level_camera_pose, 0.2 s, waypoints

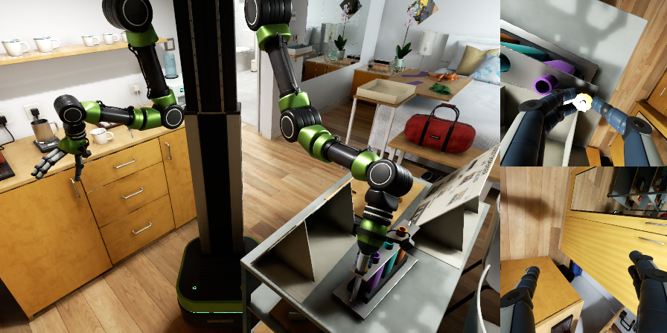R -646 546 822, -45 77 -46, -29 -61 -74, 126, tips 0 -75 146, 12 74 147, -12 74 147. L 274 592 482, 1 100 2, -52 2 -85, 17, tips 0 18 144, 12 -17 146, -12 -15 145. Base. Camera 744, 0 53 85, 100 0 0
R339637456455577454471439426126t500500500i500500500m500500500 L569648370501600502448502415017t500500500i500500500m500500500 B500500500

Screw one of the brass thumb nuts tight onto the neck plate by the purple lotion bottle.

L568648371501600501405501469003t500486495i500509497m500509497
